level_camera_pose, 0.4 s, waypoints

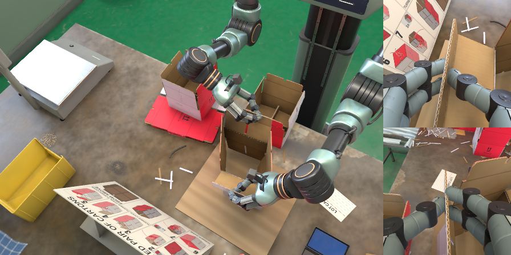R 85 866 546, 72 50 -48, -46 -16 -87, 0, tips 0 -8 144, 12 6 146, -12 5 146. L 16 910 331, -70 69 18, 34 10 94, 0, tips 0 6 144, 12 -6 146, -12 -6 146. Base. Camera 1151, -10 85 51, 99 12 0
R521717386572550452454484413000t500500500i500500500m500500500 L504728333430569518534510594000t500500500i500500500m500500500 B500500500

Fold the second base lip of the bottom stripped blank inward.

R527724391580550467458508410000t500530480i500474485m500477487 L496733333430570516532511594000t500473483i500530480m500523487
